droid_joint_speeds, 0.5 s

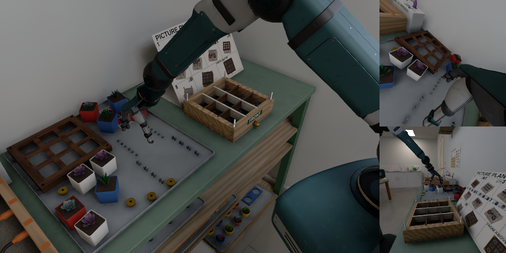R joints -35 47 92 12 8, 559 378 131, -15 0 -99, 87 48 -13, 96, tips 15 -12 123, 21 106 124, 4 106 125. Torso joints 701. Base. Camera -133 456 730, 72 -26 -65, -34 -94 -1

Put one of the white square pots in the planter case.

[-0.34, 0.18, -0.21, -0.27, 0.29, 0.00, 0.000, 0.000, 0.000, 0.000, 0.000, 0.000, 0.000, 0.000, 0.000, 0.000, 0.000, 0.000, 0.000]
